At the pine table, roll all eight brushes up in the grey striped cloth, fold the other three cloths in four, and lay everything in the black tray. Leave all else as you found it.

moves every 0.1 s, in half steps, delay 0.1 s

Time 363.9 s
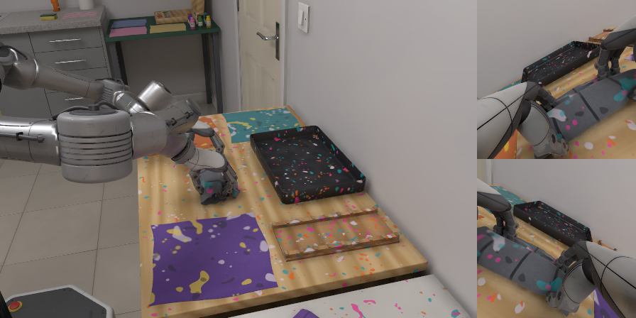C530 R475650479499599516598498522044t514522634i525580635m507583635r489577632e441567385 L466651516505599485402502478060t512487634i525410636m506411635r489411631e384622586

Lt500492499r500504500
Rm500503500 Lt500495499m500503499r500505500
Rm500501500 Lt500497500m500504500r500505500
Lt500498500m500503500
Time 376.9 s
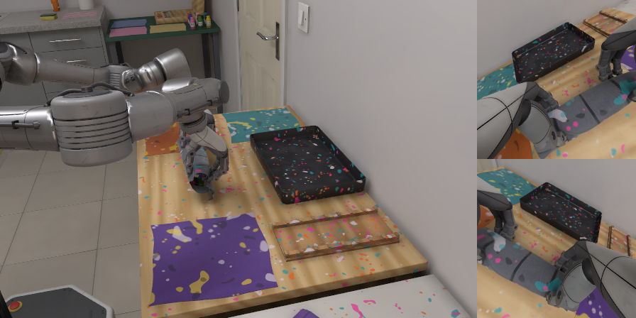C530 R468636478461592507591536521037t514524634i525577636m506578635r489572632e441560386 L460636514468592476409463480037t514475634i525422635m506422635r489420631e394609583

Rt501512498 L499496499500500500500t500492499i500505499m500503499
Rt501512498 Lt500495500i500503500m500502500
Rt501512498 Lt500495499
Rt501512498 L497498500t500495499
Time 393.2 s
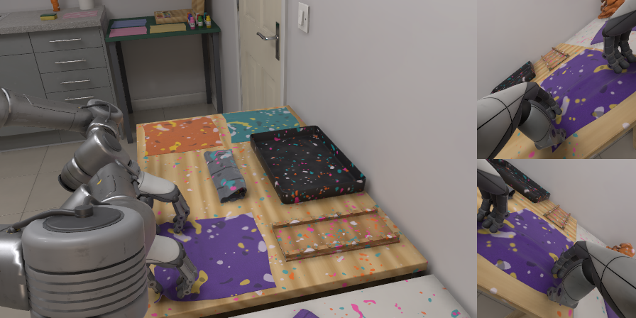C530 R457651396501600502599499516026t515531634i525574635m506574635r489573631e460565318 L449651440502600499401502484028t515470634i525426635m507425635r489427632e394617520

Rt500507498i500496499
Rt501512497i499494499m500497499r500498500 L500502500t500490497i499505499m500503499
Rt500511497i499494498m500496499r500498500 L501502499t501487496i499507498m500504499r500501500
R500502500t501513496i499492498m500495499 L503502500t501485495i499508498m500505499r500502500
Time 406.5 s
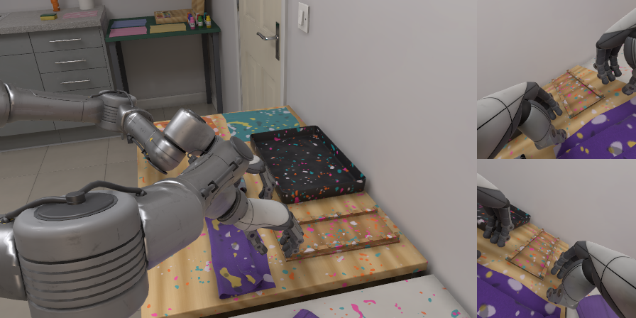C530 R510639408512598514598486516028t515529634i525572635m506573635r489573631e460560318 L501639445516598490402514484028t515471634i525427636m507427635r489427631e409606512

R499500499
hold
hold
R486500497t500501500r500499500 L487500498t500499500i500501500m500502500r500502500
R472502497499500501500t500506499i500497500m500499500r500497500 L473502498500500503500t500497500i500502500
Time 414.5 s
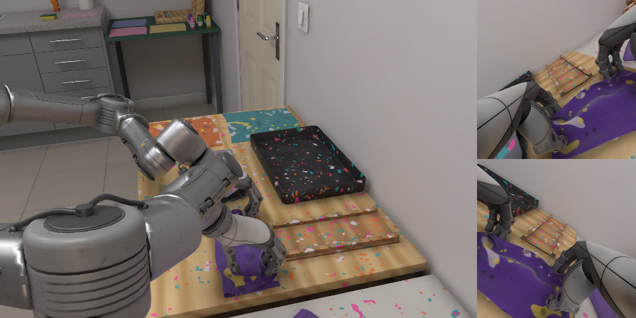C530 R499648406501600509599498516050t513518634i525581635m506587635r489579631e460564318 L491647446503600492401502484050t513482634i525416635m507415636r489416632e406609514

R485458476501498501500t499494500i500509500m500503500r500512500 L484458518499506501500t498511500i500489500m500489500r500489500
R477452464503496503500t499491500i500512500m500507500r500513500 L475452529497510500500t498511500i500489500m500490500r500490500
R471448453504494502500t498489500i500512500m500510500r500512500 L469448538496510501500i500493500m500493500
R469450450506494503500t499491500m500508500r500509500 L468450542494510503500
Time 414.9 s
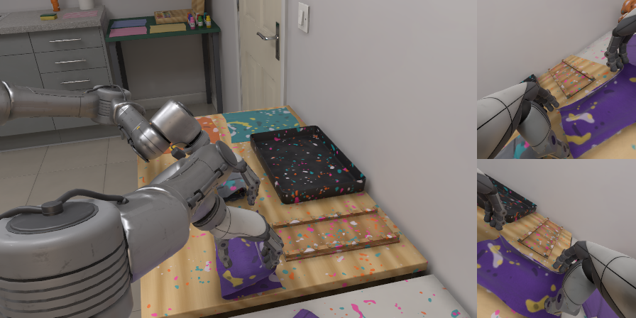C530 R495639400500599511598498518064t512511634i525591635m506591635r489591632e458558311 L487639450503599490401502489077t511495634i525402636m507402636r488402632e403604518

R471458450504494504500i500505500 L471456539496510501500
R477468461 L477468531496508501500e474470533
R485478476501498501500 L484480521499506501500
L493490510
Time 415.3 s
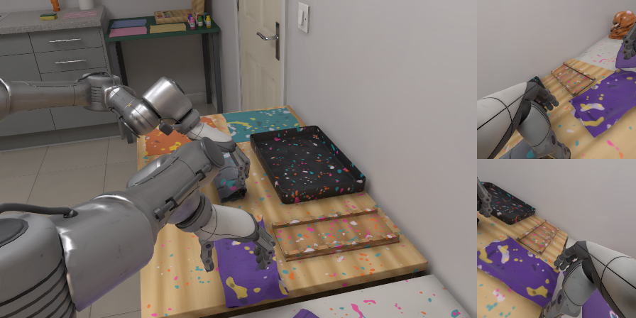C530 R490631391498599513598499521077t511504634i525598636m506597635r489598632e452553298 L482630457501599487400501495081t511498634i525400635m507400635r488400632e396598527

R499496496
hold
hold
R492496494 L502500493501498501500
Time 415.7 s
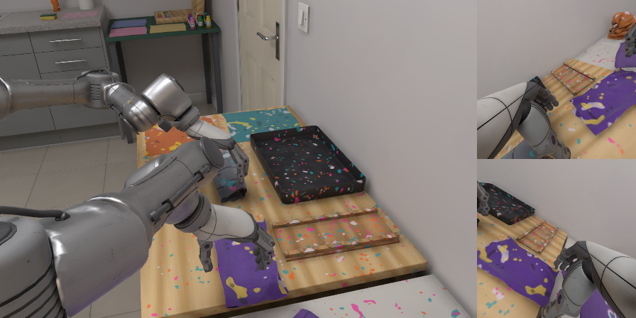C530 R490630390498599514598499521077t511504634i525598636m506597635r489598632e451552296 L481630458501599487400500496081t511498634i525400635m507400635r488400632e395596529

R486494486 L509506486506494503500
R481492474 L518512475511488506500
R477490461 L525518465515484510500
R470486454500498503500 L528524457518482510500
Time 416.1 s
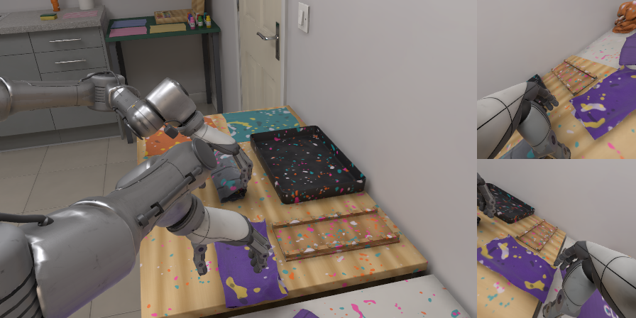C530 R487629387498599514598499521077t511504634i525598636m506598635r489598632e449551293 L484632455498600492401497490081t511498634i525400635m507400635r488400632e400597525

R464484448 L529528455521482510500i500499500m500499500r500499499
R460482444 L531530457518482510500
R460482441 L528530462517484509500r500499500
R460482444 L520530472514488506500
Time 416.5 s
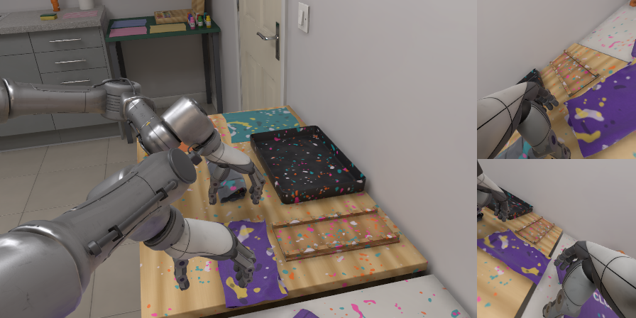C530 R480626375497599514598500522077t511504634i525598636m506598635r489598632e442548283 L491638446489599504403491476082t511498634i525400635m507399635r488399631e414597510

R462484448e453486454 L513528482510492504500
R464486454e456484462 L506528492504496502500
R471488461 L501530499
R478490471 L500526503
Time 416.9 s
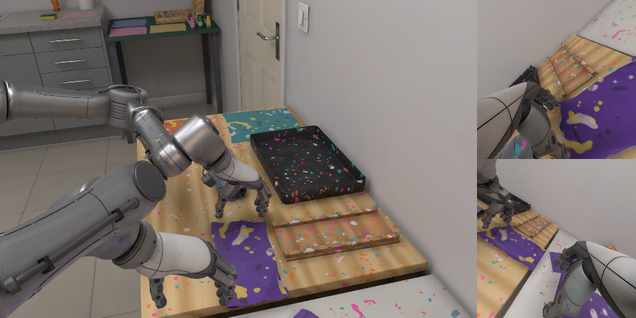C530 R473623364497599514598500522077t511504634i525598636m506598635r489598632e431545272 L493645443486599510405489470082t511498634i525400635m507399635r488399632e420599501

R486492483 L499518501
R493496493 L499510501
hold
hold
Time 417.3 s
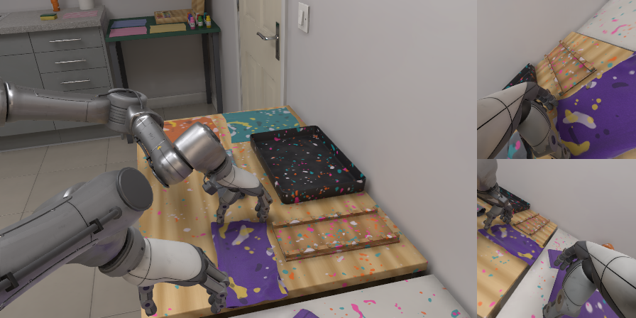C530 R471622360497599514597500522077t511504634i525598636m506598635r489598632e426544268 L494649443486599509405489470082t511498634i525400635m507399635r488399632e419602500

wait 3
R496498501 L497498503
hold
R497498503
hold
hold
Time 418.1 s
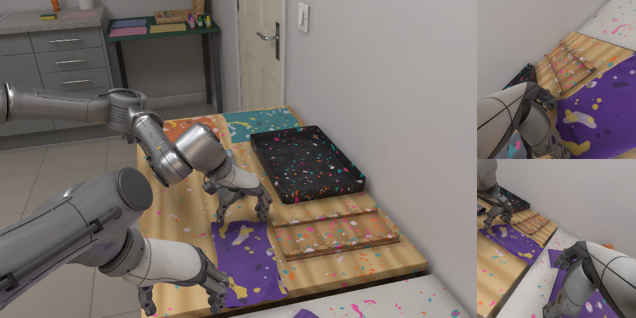C530 R471622361497599514597500522077t511504634i525598636m506598635r489598632e426544268 L494649443486599509405489470082t511498634i525400635m507399635r488399632e419602501

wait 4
L499500501
hold
hold
L496498501
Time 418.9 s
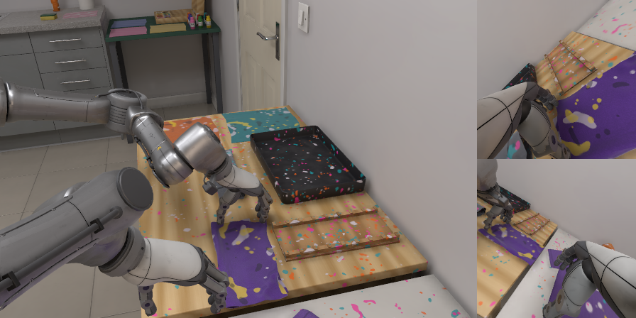C530 R471622361497599513597500522077t511504634i525598636m506598635r489598632e426544268 L494649444486599509405489470082t511498634i525400635m507399635r488399632e419602500

L496500501
L494500503
L490498504
L489498505
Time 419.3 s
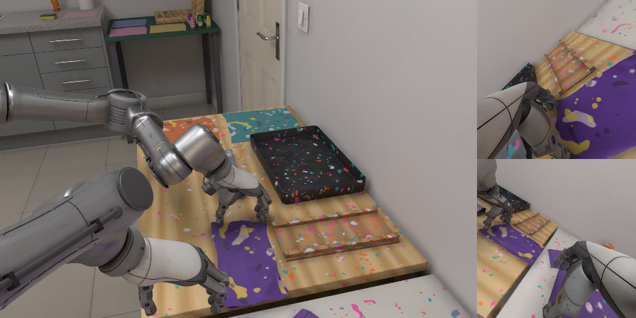C530 R471622361497599514597500522077t511504634i525598636m506598635r489598632e426544268 L493649444486599509405490470082t511498634i525400635m507399635r488399632e419602501

L489498505
L490498504
L489498503
L489500503
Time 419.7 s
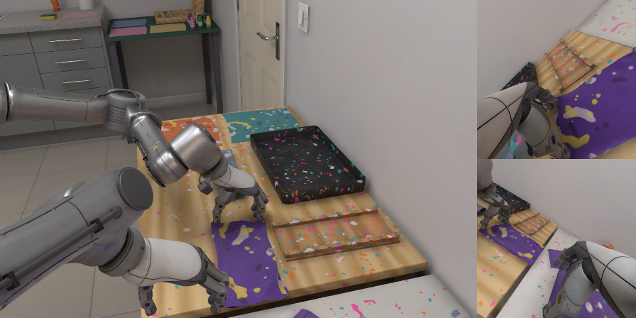C530 R471622361497599514597500522077t511504634i525598636m506598635r489598632e426544268 L491649444486599509405490470082t511498634i525400635m507399635r488399632e418602502

L489500505
L489498505
L489498503
L489498503
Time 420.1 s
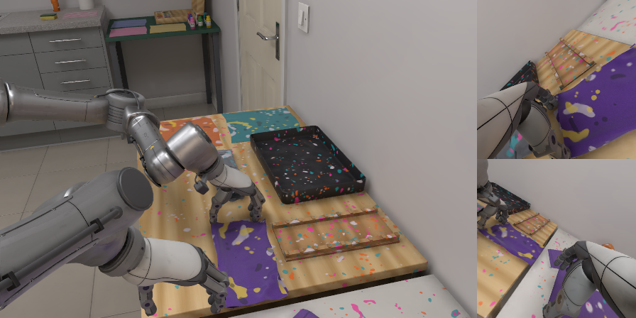C530 R471622361497599514597500522077t511504634i525598636m506598635r489598632e426544268 L489649445486599509405490470082t511498634i525400635m507399635r488399632e417603503

L490498504
L493498504
hold
hold
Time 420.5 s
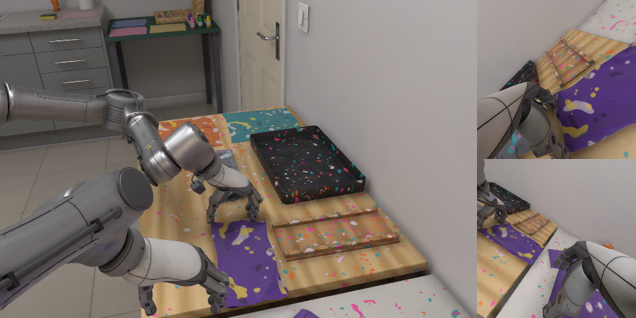C530 R471622361497599514597500522077t511504634i525598636m506598635r489598632e426544268 L488649445486599509405490470082t511498634i525400635m507399635r488399632e416603504

L503496500
L509492497501498501500
L513490496
L516490496
L516496496
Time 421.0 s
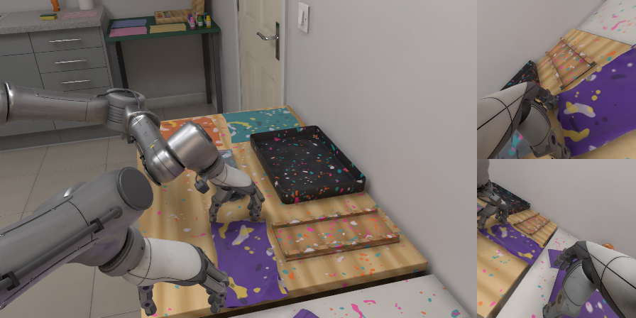C530 R471622361497599513597500522077t511504634i525598636m506598635r489598632e426544268 L490648445485598510405489469082t511498634i525400635m507399635r488399632e418602503

L514502497
L510508499501500499500
L507508499
hold
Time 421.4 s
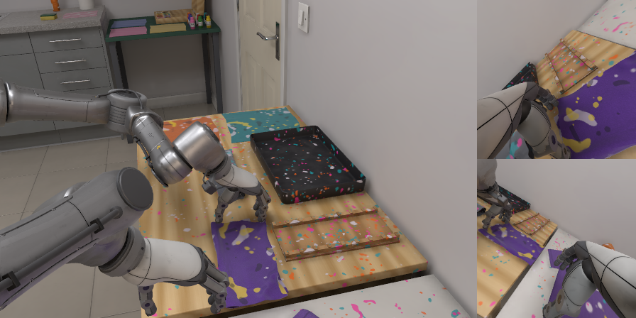C530 R471622361497599513597500522077t511504634i525598636m506598635r489598632e426544268 L493649444485598510405489469082t511498634i525400635m507399635r488399632e419602500

hold
hold
L497500503
L499502501
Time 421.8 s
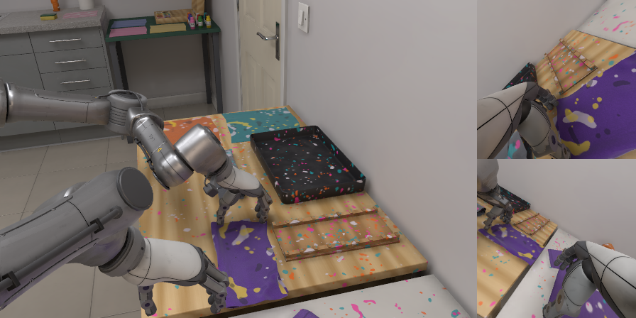C530 R471622361497599513597500522077t511504634i525598636m506598635r489598632e426544268 L494649444486598511405489469082t511498634i525400635m507399635r488399632e419602500

L497502500
hold
L496502501
L497502503
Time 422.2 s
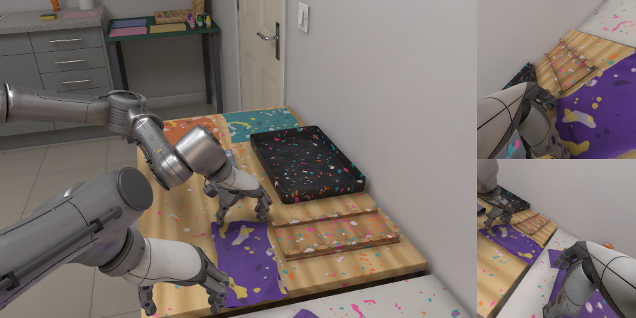C530 R471622361497599514597500522077t511504634i525598636m506598635r489598632e426544268 L494650444486598511405490469082t511498634i525399635m507399635r488399632e419603500

hold
Li500501500
L496504501
L491504503
L489502505
L487502507
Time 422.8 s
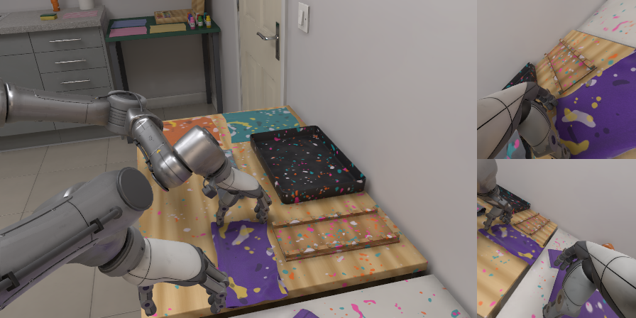C530 R471622361497599514597500522077t511504634i525598636m506598635r489598632e426544268 L493650444486599511405490469083t511498634i525398635m507399635r488399632e419603500

L489502505i500503501
L487500504
L487500504i500504501
L487502507
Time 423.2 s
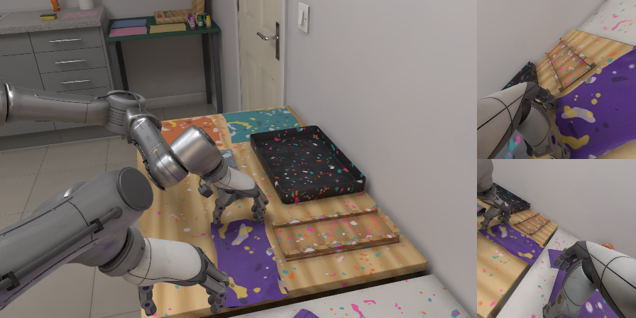C530 R471622361497599514597500522077t511504634i525598636m506598635r489598632e426544268 L491650444487599511405490469083t511498634i525398635m507399635r488399632e418603501

L487502507i500502500r500501500
L487500507t500495500i500503500m500502500r500504500
L487502504t500494500i500504500r500505500
L487502504t500494500m500503500r500505500
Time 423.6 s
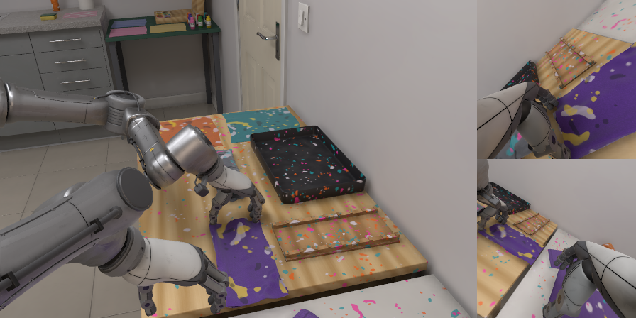C530 R471622361497599514597500522077t511504634i525598636m506598635r489598632e426544268 L489650445486598511405490469079t511496634i525400635m507400635r488401632e416604503

L490500504t500497500i500504500m500503500r500504500
Lt500499500m500503500r500504500
Lr500504500
Li500502500m500502500
